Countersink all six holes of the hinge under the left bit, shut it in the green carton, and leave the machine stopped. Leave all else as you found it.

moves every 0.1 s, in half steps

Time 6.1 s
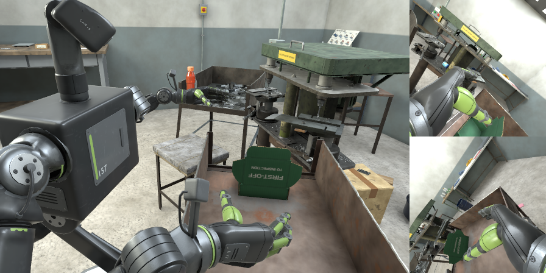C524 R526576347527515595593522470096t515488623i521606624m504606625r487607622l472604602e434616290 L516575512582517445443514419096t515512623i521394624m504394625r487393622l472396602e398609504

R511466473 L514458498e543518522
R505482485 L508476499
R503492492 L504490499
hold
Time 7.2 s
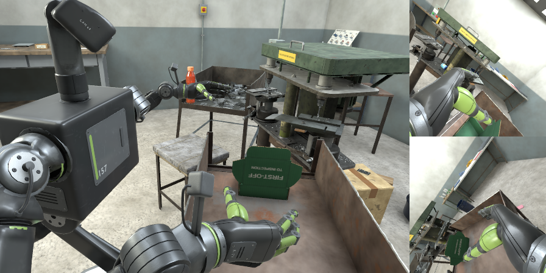C524 R527573344527515595593522470096t515488623i521606624m504606625r487607622l472604602e436613288 L517571512582517445443514419096t515512623i521394624m504394625r487393622l472396602e404611507

hold
L503500496
L507498493
L512496488503504496500
L518494479505508495500
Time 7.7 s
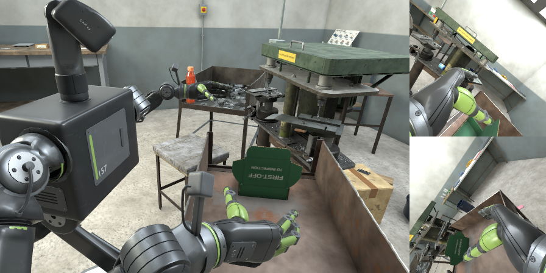C524 R527573344527515595593522470096t515488623i521606624m504606625r487607622l472604602e436613288 L519570510581516444442516420096t515512623i521394624m504394625r487393622l472396602e405612508

L523490472505512493500e527510511
L529486462506514491500e536514512
L534484455508516489500e542512515
L536480443510518488500e548510518
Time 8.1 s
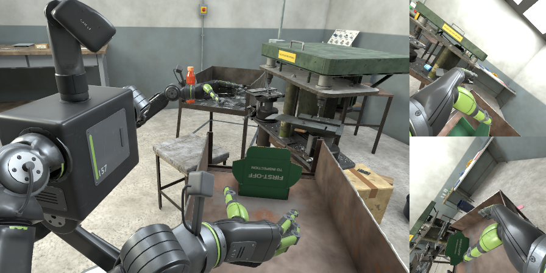C524 R527573344527515595593522470096t515488623i521606624m504606625r487607622l472604602e436613288 L525567501575514436434525429096t515512623i521394624m504394625r487393622l472396602e412614510

R502500498 L538476435513520484500e553510519
L537472429515522482500e562508519
L536468421516524480500e568506520
L535466415516526478500e572502521
